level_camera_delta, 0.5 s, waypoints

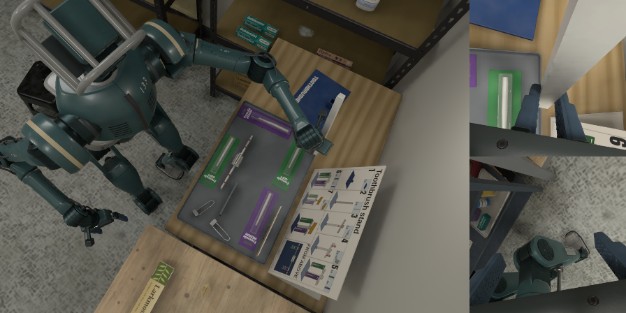R -402 1340 187, 33 94 -1, -88 30 -38, 110. L 372 1030 439, 44 85 29, 75 -18 -63, 19. Base. Camera 2002, 6 94 35, 100 -7 0

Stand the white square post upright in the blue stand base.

R500500500 L610493659536494498481 B500500500
